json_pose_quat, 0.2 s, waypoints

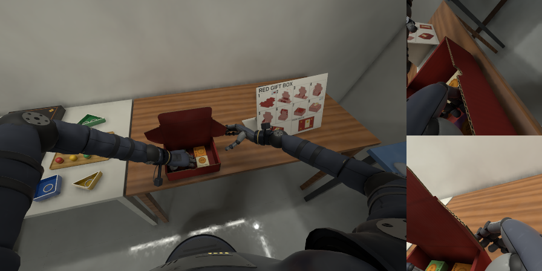R 533 -169 918, -9 88 -47, 99 10 1, 82, tips 15 -1 124, 20 97 125, 3 95 125, -13 95 122, -28 96 107. L 483 32 797, 19 0 -98, -6 100 -1, 77, tips 15 -1 124, 20 -93 125, 4 -92 125, -12 -93 122, -28 -94 107. Base. Head -9 52. Camera 121 -12 1488, 62 -9 -78, -15 -99 0
{"right": {"position": [0.533, -0.169, 0.918], "rotation": [0.379, -0.574, -0.639, -0.345], "gripper": 0.082, "thumb": [0.015, -0.001, 0.124], "index": [0.020, 0.097, 0.125], "middle": [0.003, 0.095, 0.125], "ring": [-0.013, 0.095, 0.122], "little": [-0.028, 0.096, 0.107]}, "left": {"position": [0.483, 0.032, 0.797], "rotation": [0.094, -0.029, 0.995, -0.002], "gripper": 0.077, "thumb": [0.015, -0.001, 0.124], "index": [0.020, -0.093, 0.125], "middle": [0.004, -0.092, 0.125], "ring": [-0.012, -0.093, 0.122], "little": [-0.028, -0.094, 0.107]}, "base": [0.000, 0.000, 0.000], "head": [-0.150, 0.901]}

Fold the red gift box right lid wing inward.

{"right": {"position": [0.520, -0.140, 0.916], "rotation": [0.372, -0.591, -0.620, -0.357], "gripper": 0.079, "thumb": [0.015, -0.001, 0.125], "index": [0.021, 0.093, 0.126], "middle": [0.004, 0.094, 0.125], "ring": [-0.013, 0.094, 0.122]}, "left": {"position": [0.485, 0.036, 0.786], "rotation": [0.094, -0.030, 0.995, 0.003], "thumb": [0.015, -0.001, 0.125], "index": [0.020, -0.093, 0.126], "middle": [0.004, -0.093, 0.125]}, "head": [-0.147, 0.901]}
